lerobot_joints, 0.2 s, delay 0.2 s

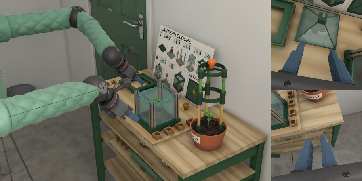R joints 39 105 -43 133 -105 41 31, 600 -516 236, 66 14 -74, 21 -98 0, 16. L joints 86 23 -94 110 -136 93 101, 775 -56 133, 63 14 -77, 22 -98 0, 46. Torso joints 628. Base. Camera 253 -1645 970, 27 84 -47, 95 -32 -4
{"right_j1.pos": 38.6, "right_j2.pos": 104.9, "right_j3.pos": -43.4, "right_j4.pos": 132.6, "right_j5.pos": -105.1, "right_j6.pos": 40.7, "right_j7.pos": 31.3, "right_grip.pos": 15, "left_j1.pos": 85.7, "left_j2.pos": 22.6, "left_j3.pos": -94.1, "left_j4.pos": 110.3, "left_j5.pos": -135.5, "left_j6.pos": 93.5, "left_j7.pos": 101.0, "left_grip.pos": 42, "t1.pos": 628.0, "forward.pos": 0.0, "left.pos": 0.0, "turn_left.pos": 0.0}

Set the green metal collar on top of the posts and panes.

{"right_j1.pos": 38.5, "right_j2.pos": 104.8, "right_j3.pos": -43.4, "right_j4.pos": 132.5, "right_j5.pos": -105.2, "right_j6.pos": 40.7, "right_j7.pos": 31.2, "right_grip.pos": 15, "left_j1.pos": 83.3, "left_j2.pos": 30.4, "left_j3.pos": -96.5, "left_j4.pos": 112.0, "left_j5.pos": -140.6, "left_j6.pos": 88.5, "left_j7.pos": 99.0, "left_grip.pos": 42, "t1.pos": 628.3, "forward.pos": 0.0, "left.pos": 0.0, "turn_left.pos": 0.0}
